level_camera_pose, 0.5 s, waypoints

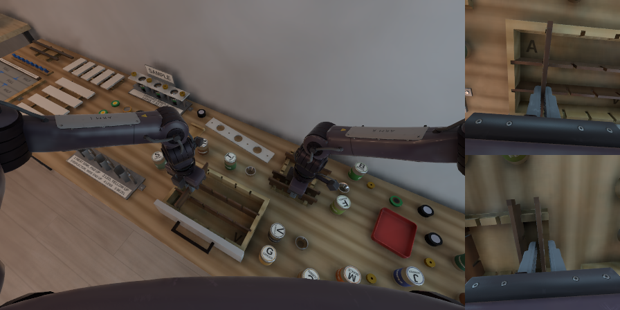R 219 710 338, 0 100 0, -50 0 -87, 19. L -138 654 327, 0 100 0, 87 0 -50, 5. Base. Head 0 55. Camera 747, 0 82 57, 100 0 0
R555678334500600500450500413019 L465664332500600500587500450005 B500500500 E500500

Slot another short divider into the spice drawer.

R555677335500600500450500413000 L465665332500600500587500450000 E500499
